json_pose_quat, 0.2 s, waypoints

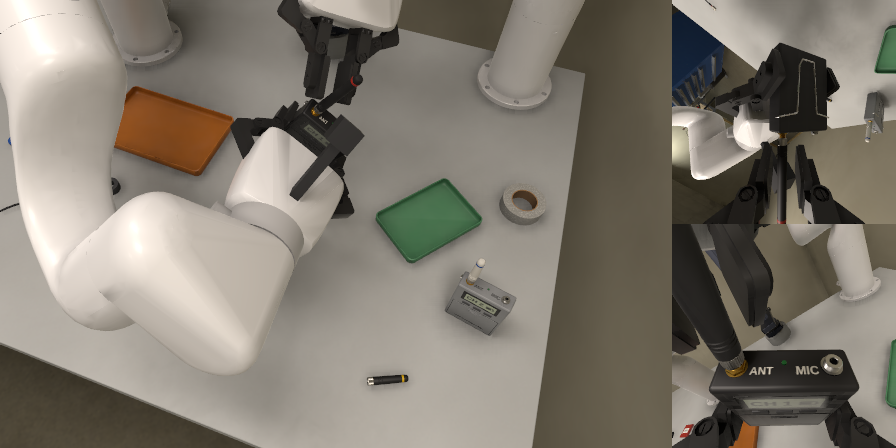R 397 33 185, -97 11 -23, 22 80 -55, 64. L 393 57 279, 70 -9 -71, -31 86 -41, 22. Camera 764 108 617, -52 -6 -85, -14 99 2
{"right": {"position": [0.397, 0.033, 0.185], "rotation": [0.602, -0.276, -0.734, 0.152], "gripper": 0.064}, "left": {"position": [0.393, 0.057, 0.279], "rotation": [0.356, -0.227, 0.896, -0.139], "gripper": 0.022}}

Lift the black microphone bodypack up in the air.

{"right": {"position": [0.405, 0.039, 0.180], "rotation": [0.588, -0.270, -0.752, 0.125], "gripper": 0.055}, "left": {"position": [0.398, 0.063, 0.283], "rotation": [0.332, -0.206, 0.909, -0.142]}}
